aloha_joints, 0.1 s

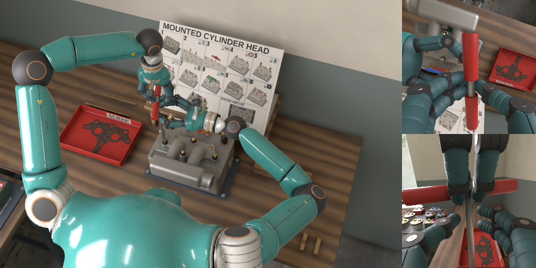R joints 62 43 -46 106 128 -26 32, 448 97 323, 4 100 1, 100 -4 0, 22, tips 0 -20 146, 12 19 147, -12 19 146. L joints 149 51 -122 93 -40 75 148, 447 100 366, 0 0 -100, -15 99 0, 8, tips 0 14 145, 12 -12 146, -12 -9 146. Torso joints 471. Base. Camera -427 -299 1531, 55 17 -82, 27 -96 -2
[2.609, 0.883, -2.127, 1.629, -0.704, 1.307, 2.586, 0.06, 0.000, 0.014, 0.145, 0.012, -0.012, 0.146, -0.012, -0.009, 0.146, 1.087, 0.743, -0.805, 1.848, 2.231, -0.462, 0.562, 0.17, 0.000, -0.020, 0.146, 0.012, 0.019, 0.147, -0.012, 0.019, 0.146, 0.471, 0.000, 0.000, 0.000]

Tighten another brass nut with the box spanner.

[2.609, 0.883, -2.126, 1.627, -0.704, 1.309, 2.585, 0.00, 0.000, 0.000, 0.139, 0.012, -0.001, 0.142, -0.012, 0.000, 0.142, 1.089, 0.742, -0.808, 1.847, 2.229, -0.459, 0.565, 0.18, 0.000, -0.020, 0.146, 0.012, 0.019, 0.147, -0.012, 0.020, 0.147, 0.471, 0.000, 0.000, 0.000]
